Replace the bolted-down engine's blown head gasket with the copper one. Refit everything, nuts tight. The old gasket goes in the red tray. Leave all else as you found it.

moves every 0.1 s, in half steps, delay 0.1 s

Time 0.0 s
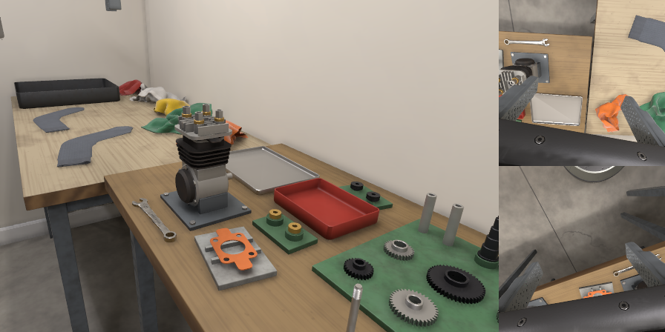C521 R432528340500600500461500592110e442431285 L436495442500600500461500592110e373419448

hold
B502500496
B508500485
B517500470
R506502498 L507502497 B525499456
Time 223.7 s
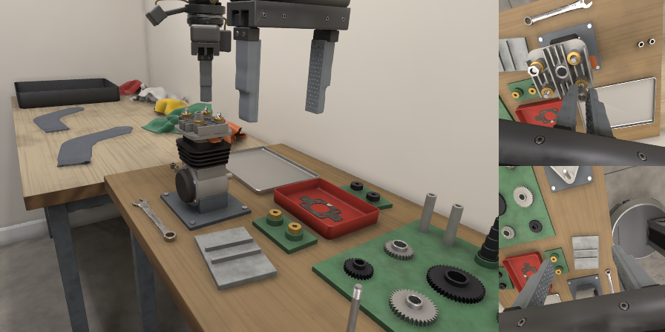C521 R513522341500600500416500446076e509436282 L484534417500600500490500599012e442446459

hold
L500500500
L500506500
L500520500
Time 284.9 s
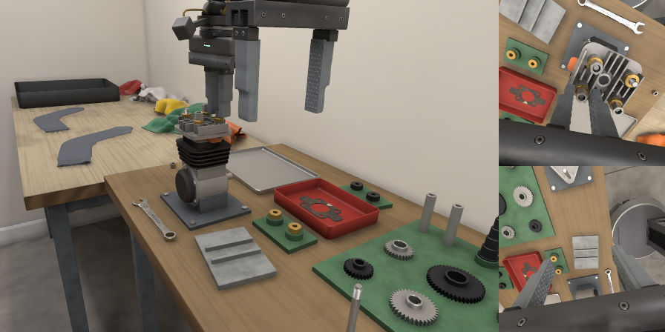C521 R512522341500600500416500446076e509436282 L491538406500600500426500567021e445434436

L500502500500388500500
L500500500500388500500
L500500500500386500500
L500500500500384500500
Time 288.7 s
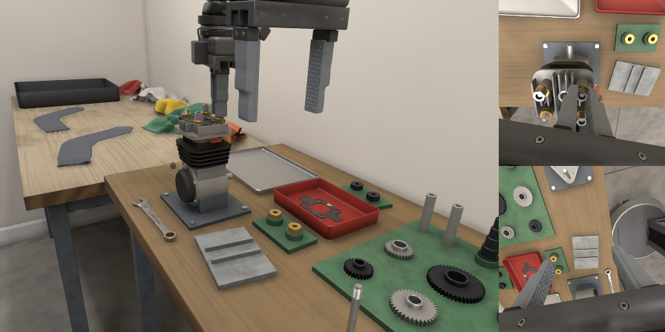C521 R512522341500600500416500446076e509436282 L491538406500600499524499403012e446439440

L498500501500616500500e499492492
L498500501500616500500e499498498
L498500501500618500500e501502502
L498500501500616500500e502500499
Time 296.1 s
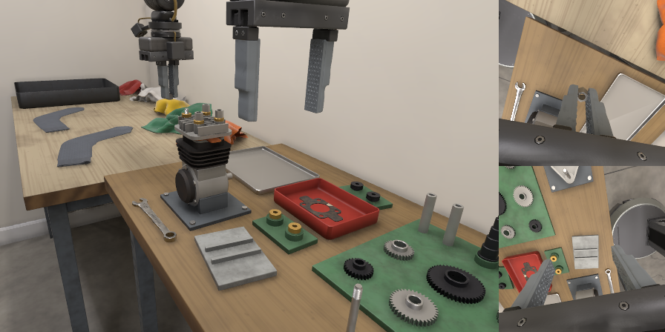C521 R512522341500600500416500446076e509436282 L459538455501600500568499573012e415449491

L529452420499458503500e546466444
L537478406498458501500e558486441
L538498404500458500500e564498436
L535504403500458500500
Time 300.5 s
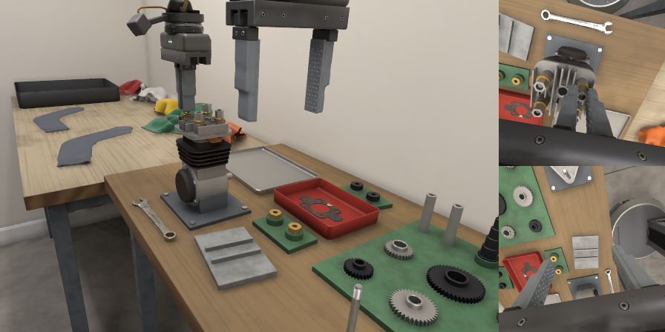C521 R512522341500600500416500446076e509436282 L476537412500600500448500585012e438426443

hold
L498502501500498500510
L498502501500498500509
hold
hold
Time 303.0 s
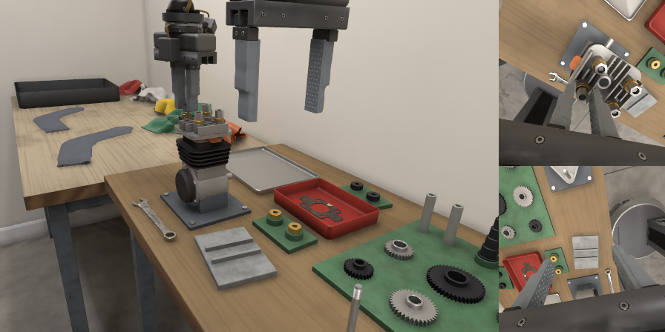C521 R512522341500600500416500446076e509436282 L476537412500600500585500447021e442444458

L500500500501380502500e501500497
L500500500500380500500e499496498
L497498499500382500500
L497498499500382500500e500500500
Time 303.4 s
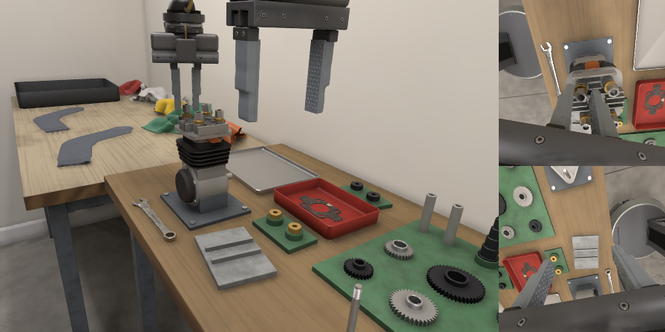C521 R512522341500600500416500446076e509436282 L476537412500600500595500532021e442445458

L501500502500390500500e498494496
L501500502500430500500
hold
L499500498500496500500
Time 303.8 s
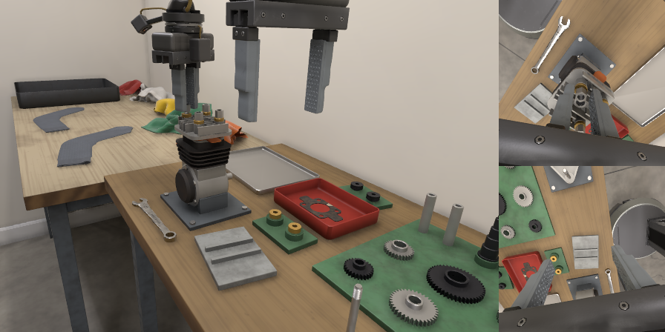C521 R512522341500600500416500446076e509436282 L476537412500600500550500587021e442446458

hold
hold
L500500500500500500479
hold
hold
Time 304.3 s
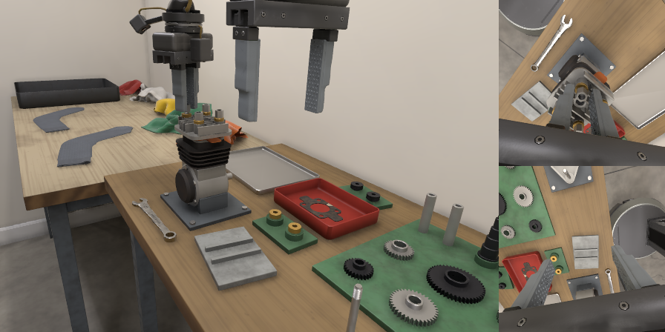C521 R512522341500600500416500446076e509436282 L476537412500600500548500588021e442446458

hold
L498500501500508500500
L498500501500550500500
L498500501500594500500
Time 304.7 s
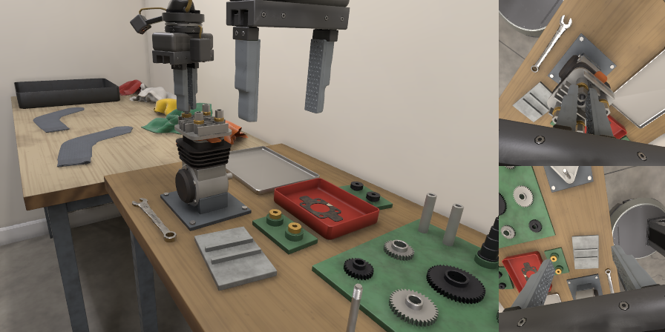C521 R512522341500600500416500446076e509436282 L476537412500600500553500585012e442446458

L498500501500616500500e495476489
L499500503500616500500
L499500503500618500500
L499500503500620500500
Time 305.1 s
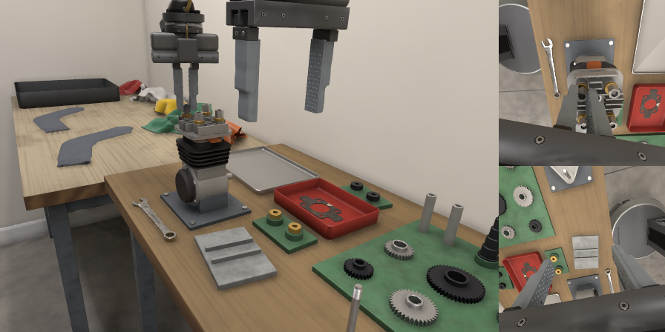C521 R512522341500600500416500446076e509436282 L476537412500600500598500518012e442442456

L499500503500620500500e496474484
L499500503500618500500
L501500502502616499500
L501500502502620499500
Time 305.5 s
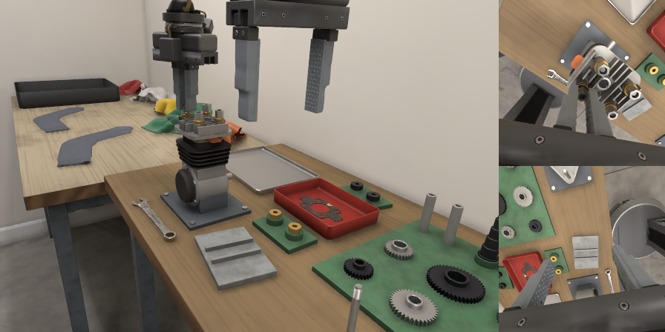C521 R512522341500600500416500446076e509436282 L476537412500600500577500437012e441437454

L501500502500620500500e495476483
L501500502500618500500
L501500502500620500500
L501500502500620500500e494478481
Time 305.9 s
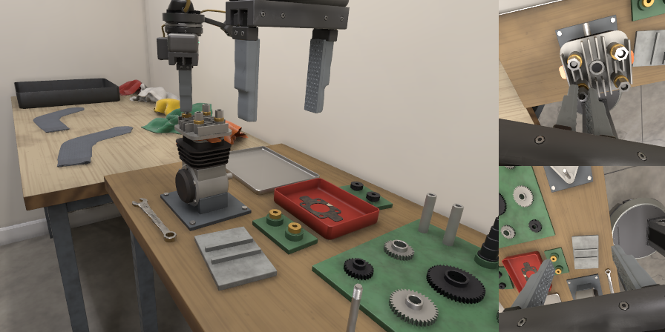C521 R512522341500600500416500446076e509436282 L476537412499600500490500400012e440432450

L501500502500620500500
L501500502500620500500
L501500502500620500500
L500500500500620500500
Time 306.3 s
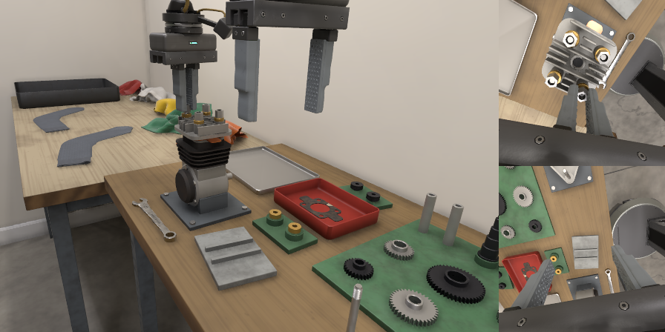C521 R512522341500600500416500446076e509436282 L476537412500600500424500436012e439429446

L500500500500618500500e498492494
L500500500500620500500
L500500500500618500500e500502504
L500500500500618500500
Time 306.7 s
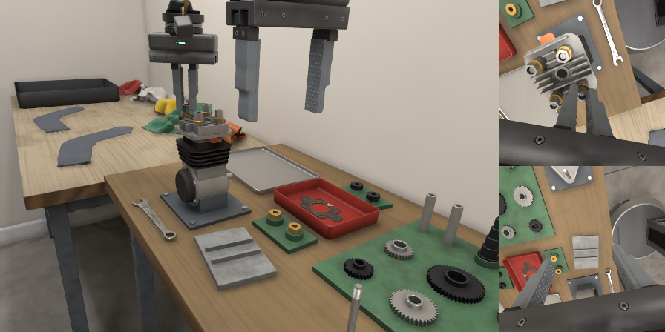C521 R512522341500600500416500446076e509436282 L476537412500600500401500517012e439427444

L500500500498620501500
L500500500500610500500
L498500501500570500500
L498498501500526500500
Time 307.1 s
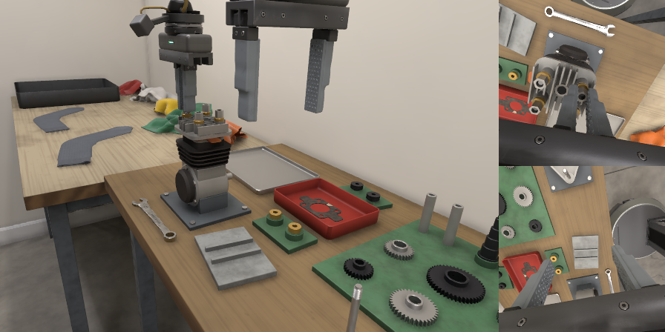C521 R512522341500600500416500446076e509436282 L476537412500600500444500583012e438426443

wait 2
L498498501500500500500
hold
L498498501500500500510
L498498501500500500509
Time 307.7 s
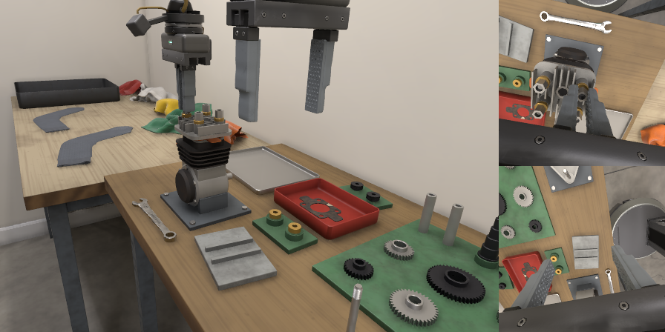C521 R513522341500600500416500446076e509436282 L476537412500600500449500586012e438425442

hold
L500500500
L500500500500474500500
L500500500500428500500
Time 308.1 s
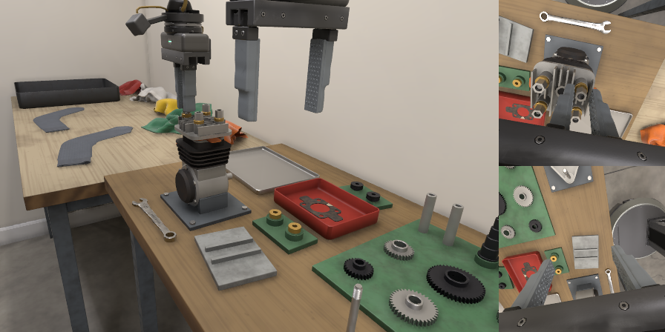C521 R512522341500600500416500446076e509436282 L476537412500600500449500586021e438425442

L500500500500394500500e504514516
L500502500500384500500
L500500500500382500500
L500500500500380500500
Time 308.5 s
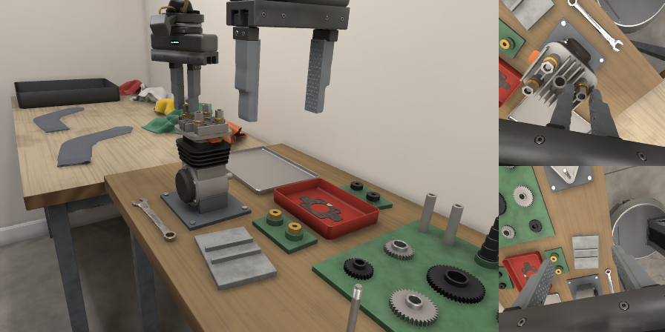C521 R512522341500600500416500446076e509436282 L476537412500600500407500537021e439428445

L500500500500380500500e504516516
L500500500500380500500
L500498500500380500500
L498500501500382500500
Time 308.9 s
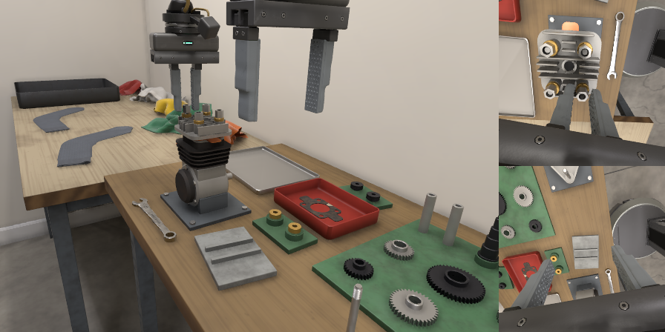C521 R512522341500600500416500446076e509436282 L476537412500600500412500452021e440432449

L498500501500382500500
L500500500500382500500e503516512
L500500500500380500500
L499500498500382500500
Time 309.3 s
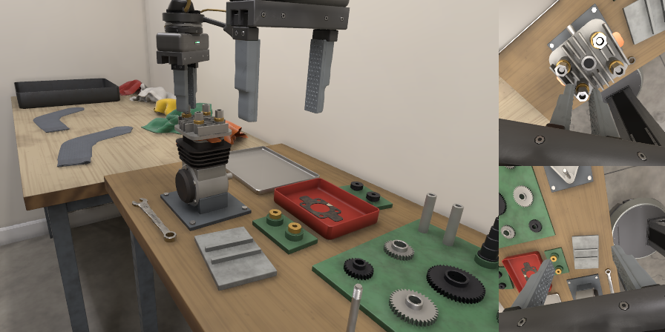C521 R512522341500600500416500446076e509436282 L476537412500600500481500402021e441437453

L499500498500382500500
L500500500500382500500e504518509
L501500502500380500500
L500500500500382500500
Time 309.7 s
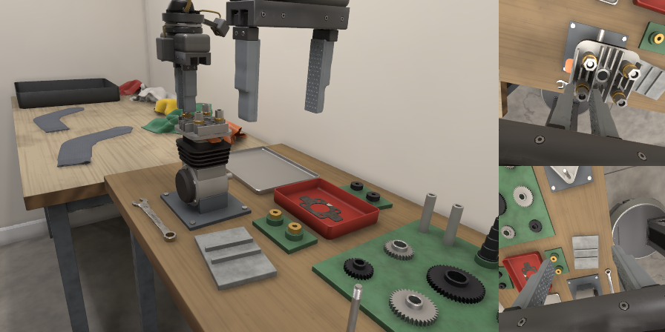C521 R512522341500600500416500446076e509436282 L476537412500600500563500422021e441441456

L498500501501382502500
L500500500501380502500e504516505
L500500500500380500500
L500500500500380500500e500498500
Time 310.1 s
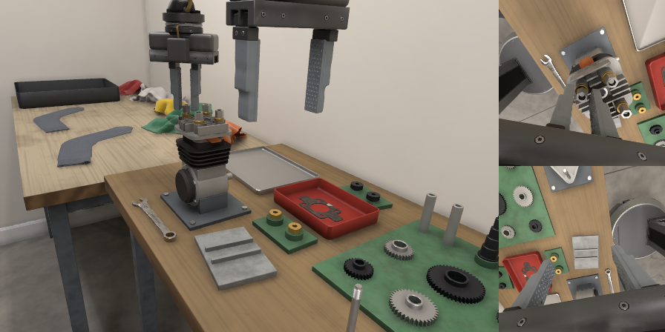C521 R512522341500600500416500446076e509436282 L476537412500600500600500498021e442446458

L498500501500382500500
L498500501500380500500e502504499
L497500499500406500500e501502497
L500500500500452500500
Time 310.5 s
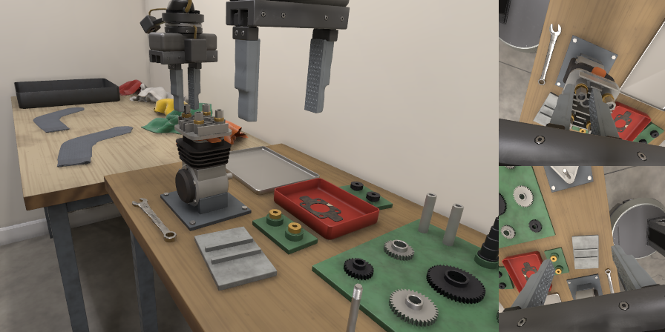C521 R512522341500600500416500446076e509436282 L476537412500600500566500575021e442447459

hold
hold
hold
L500500500500500500479
hold
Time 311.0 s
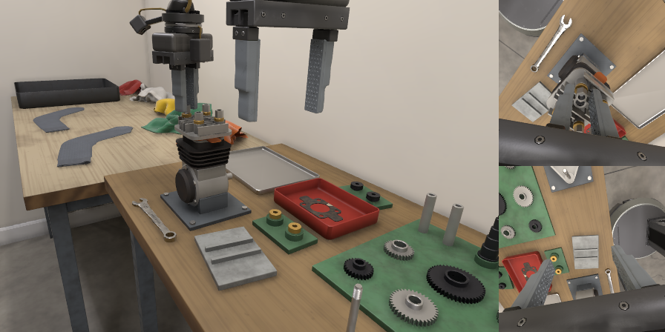C521 R512522341500600500416500446076e509436282 L476537412500600500549500587021e442446459

hold
hold
hold
hold
L500500500500526500500
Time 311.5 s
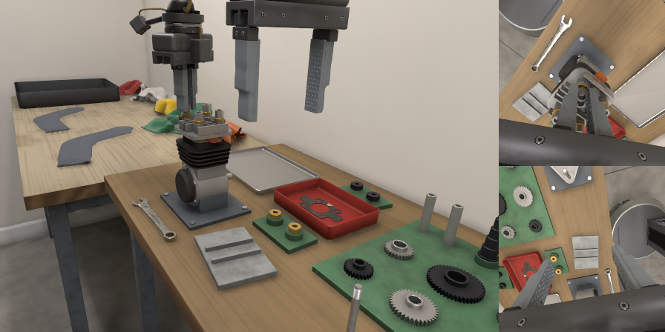C521 R512522341500600500416500446076e509436282 L476537412500600500549500587012e442446459

L500500500500572500500e497484493
L500500500500606500500
L498500501500618500500
L498500501500620500500e497478488
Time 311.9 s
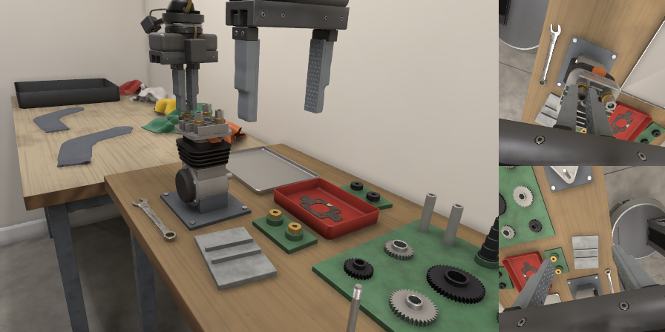C521 R512522341500600500416500446076e509436282 L476537412500600500582500558012e442444457

L498500501500620500500
L500500500500620500500
L500500500500618500500e496478484
L501500502500620500500
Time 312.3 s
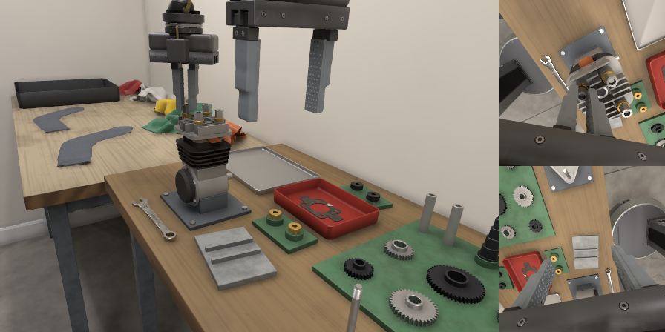C521 R512522341500600500416500446076e509436282 L476537412500600500597500474012e441440455

L501500502500618500500
L501500502500618500500e496478484
L501500502500618500500
L501500502500620500500
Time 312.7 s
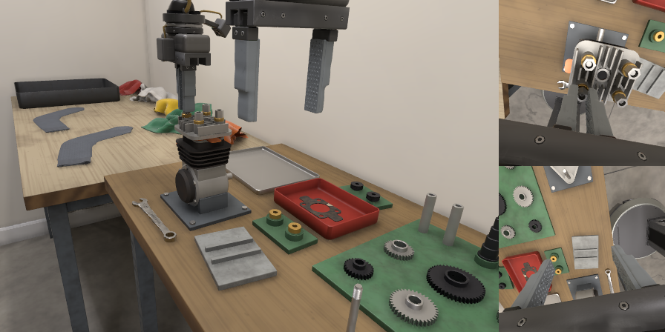C521 R512522341500600500416500446076e509436282 L476537412499600500542500409012e440435452

L501500502499618498500
L501500502499618498500e493476479
L501500502500620500500
L501500502500618500500
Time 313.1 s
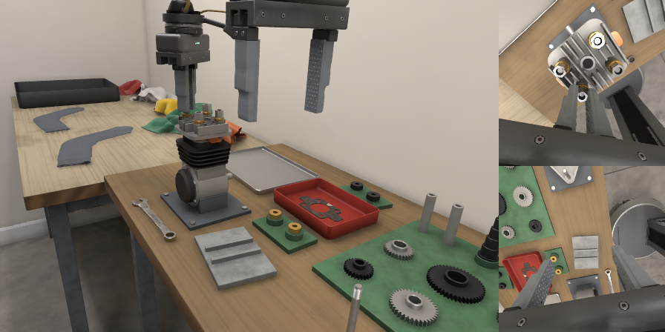C521 R512522341500600500416500446076e509436282 L476538412500600500458500409012e439431448

L501500502500618500500
L501500502500618500500e500494494
L501500502500620500500
L501500502500620500500e499500503
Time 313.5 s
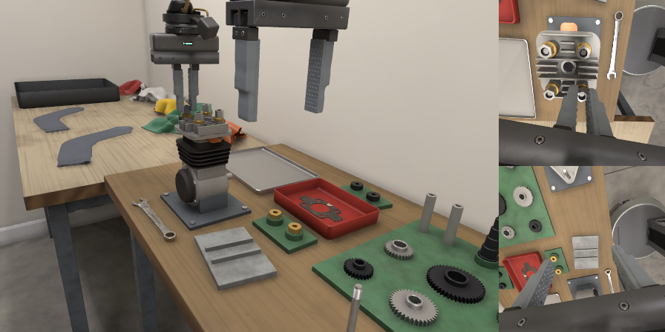C521 R512522341500600500416500446076e509436282 L476538412500600500404500474012e439428445

L501500502499620498500
L501500502499618498500
L501500502500618500500
L501500502502592499500
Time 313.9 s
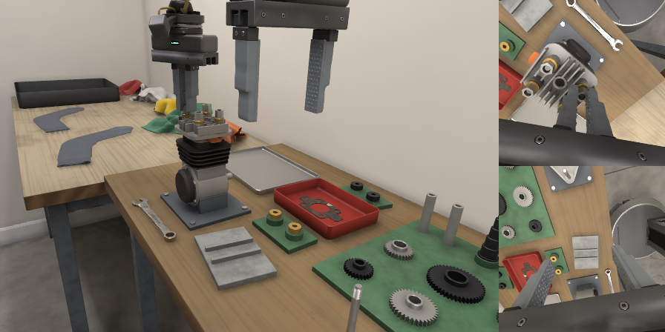C521 R512522341500600500416500446076e509436282 L476538412500600500418500558012e439427444

L501500502502546499500
L501500502500512500500
hold
L501500502500500500500
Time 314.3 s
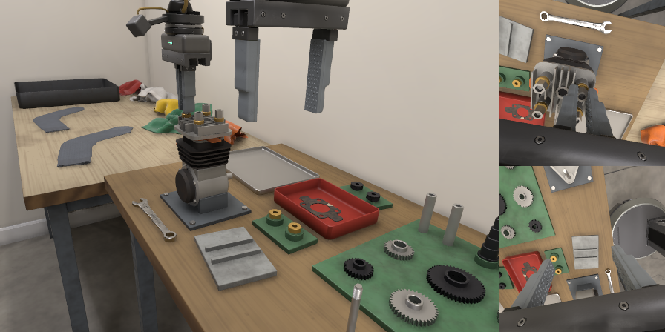C521 R512522341500600500416500446076e509436282 L476538412500600500449500586012e438425442

hold
L501500502500500500510
L501500502500500500509
hold
L498500501
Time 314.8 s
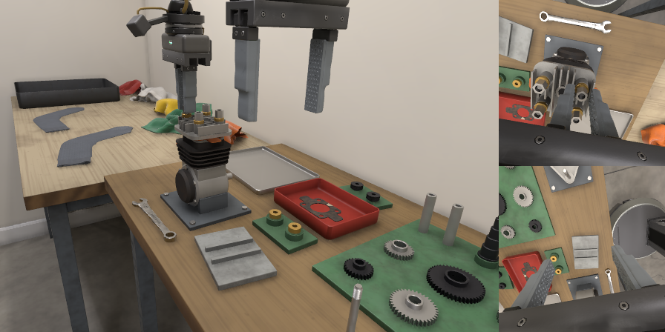C521 R512522341500600500416500446076e509436282 L476538412500600500449500586022e438425442

L497500499500472500500
L499498498500426500500
L500500500500394500500
L500500500500384500500
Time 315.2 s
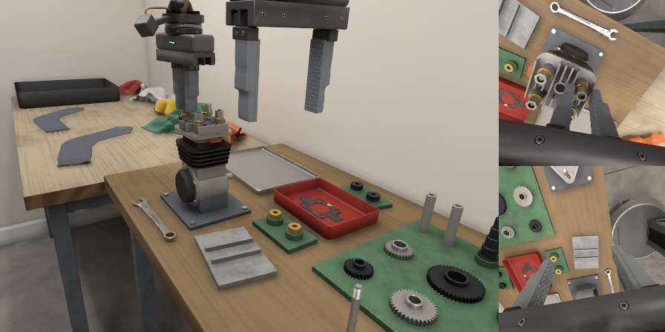C521 R512522341500600500416500446076e509436282 L476537412500600500423500563021e438427443

L500500500500382500500
L500500500500382500500e504516516
L500500500500380500500
L498500501500382500500
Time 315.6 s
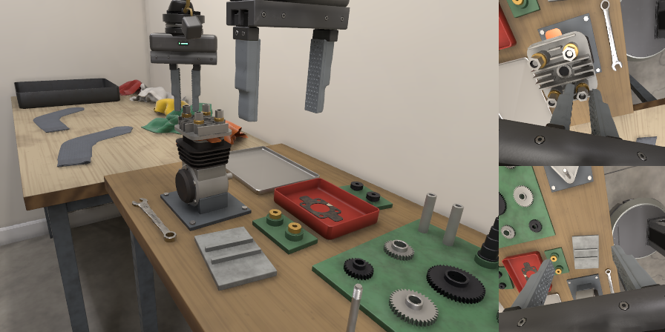C521 R512522341500600500416500446076e509436282 L476538412500600500402500482021e439431448

L499500498500382500500
L500500500500382500500e505518513
L500500500500382500500
L498500501500382500500
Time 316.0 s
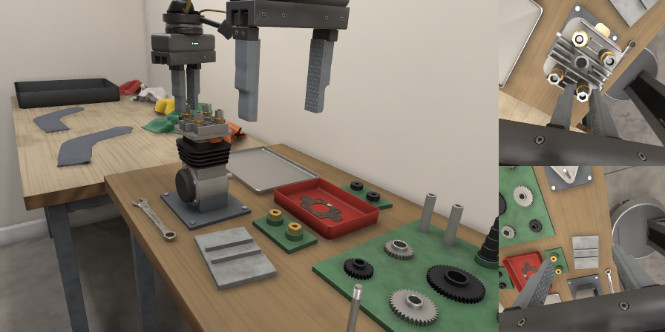C521 R512522341500600500416500446076e509436282 L476538412500600500451500413021e440435452

L498500501500382500500
L500500500500382500500e504518509
L500500500500382500500
L500500500501380502500
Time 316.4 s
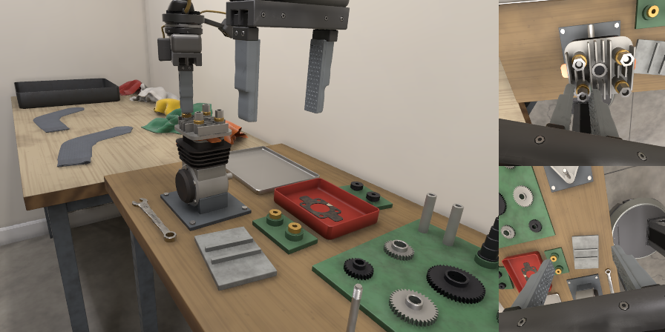C521 R512522341500600500416500446076e509436282 L476538412500600500535500406021e441439455

L500500500501382502500
L499500498500380500500e505518507
L499500498502380499500
L500500500500380500500
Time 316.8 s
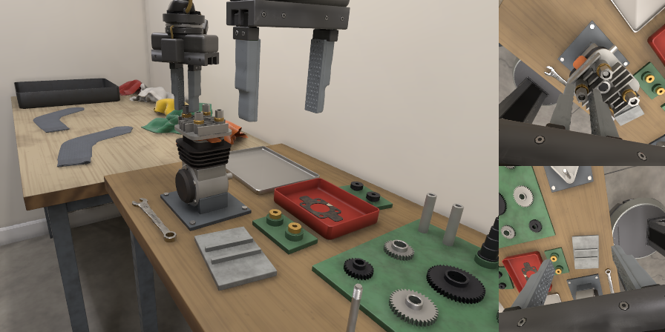C521 R512522341500600500416500446076e509436282 L476538412500600500594500466021e442444457

L500500500500382500500e501514508
L498500501500382500500e498494496
L498500501500382500500
L500498500500382500500e500502500
